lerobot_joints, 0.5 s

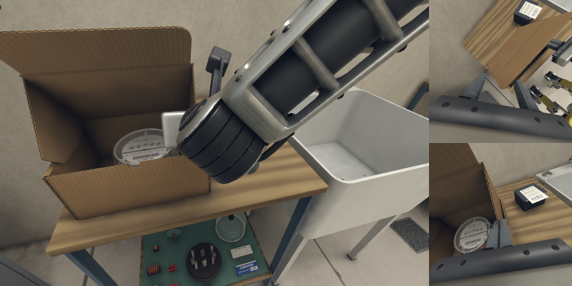R joints 144 8 -127 132 -126 67 135, 444 -33 181, 89 4 -45, 3 -100 -5, 2. L joints 139 46 -90 93 -68 98 -7, 427 197 383, 44 -15 -88, -78 -55 -30, 62. Torso joints 338. Base. Camera 125 -15 374, 78 -13 -61, -17 -99 0
{"right_j1.pos": 144.5, "right_j2.pos": 8.0, "right_j3.pos": -127.0, "right_j4.pos": 131.5, "right_j5.pos": -125.8, "right_j6.pos": 67.3, "right_j7.pos": 135.2, "right_grip.pos": 2, "left_j1.pos": 139.1, "left_j2.pos": 46.4, "left_j3.pos": -90.4, "left_j4.pos": 92.8, "left_j5.pos": -67.5, "left_j6.pos": 98.0, "left_j7.pos": -6.6, "left_grip.pos": 57, "t1.pos": 337.7, "forward.pos": 0.0, "left.pos": 0.0, "turn_left.pos": 0.0}

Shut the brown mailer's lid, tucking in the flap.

{"right_j1.pos": 144.4, "right_j2.pos": 8.4, "right_j3.pos": -127.0, "right_j4.pos": 131.1, "right_j5.pos": -124.8, "right_j6.pos": 66.2, "right_j7.pos": 134.1, "right_grip.pos": 0, "left_j1.pos": 130.9, "left_j2.pos": 37.4, "left_j3.pos": -88.5, "left_j4.pos": 89.4, "left_j5.pos": -68.0, "left_j6.pos": 95.4, "left_j7.pos": -29.7, "left_grip.pos": 57, "t1.pos": 337.2, "forward.pos": 0.0, "left.pos": 0.0, "turn_left.pos": 0.0}
